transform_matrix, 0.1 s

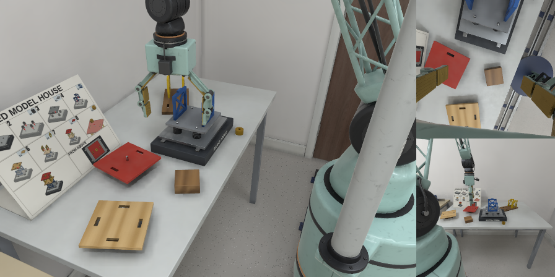R 569 144 213, 0 -1 -100, -85 -53 1, 174. Base. Camera -131 674 722, 60 -57 -55, -69 -73 1
matrix: 0.531 -0.847 -0.002 0.569 -0.847 -0.531 -0.012 0.144 0.009 0.008 -1.000 0.213; gripper: 0.174
base: 0.000 0.000 0.000

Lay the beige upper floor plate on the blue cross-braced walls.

matrix: 0.561 -0.828 -0.002 0.553 -0.828 -0.561 0.013 0.193 -0.012 -0.005 -1.000 0.194; gripper: 0.176
